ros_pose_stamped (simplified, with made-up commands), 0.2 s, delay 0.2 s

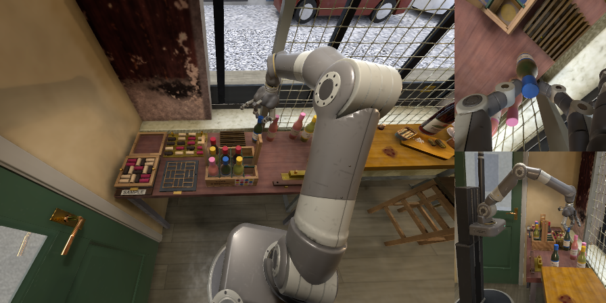R 690 119 1079, 6 8 -99, 62 78 10, 20, tips 0 -23 175, 30 111 168, 0 20 177, -30 110 169. Base. Camera 14 170 1664, 59 11 -80, 18 -98 0
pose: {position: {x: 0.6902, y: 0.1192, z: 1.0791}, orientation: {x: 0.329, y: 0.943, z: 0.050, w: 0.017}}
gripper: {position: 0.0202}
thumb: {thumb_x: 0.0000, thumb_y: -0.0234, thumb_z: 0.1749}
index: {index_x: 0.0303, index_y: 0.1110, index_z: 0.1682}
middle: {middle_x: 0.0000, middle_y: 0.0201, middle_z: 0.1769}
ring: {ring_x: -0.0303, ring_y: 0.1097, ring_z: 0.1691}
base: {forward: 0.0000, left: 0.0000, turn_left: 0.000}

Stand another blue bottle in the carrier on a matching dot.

pose: {position: {x: 0.6388, y: 0.1545, z: 1.1584}, orientation: {x: 0.383, y: 0.922, z: 0.048, w: 0.020}}
gripper: {position: 0.0055}
thumb: {thumb_x: 0.0000, thumb_y: 0.0103, thumb_z: 0.1580}
index: {index_x: 0.0303, index_y: 0.1072, index_z: 0.1710}
middle: {middle_x: 0.0000, middle_y: -0.0299, middle_z: 0.1460}
ring: {ring_x: -0.0303, ring_y: 0.1079, ring_z: 0.1705}
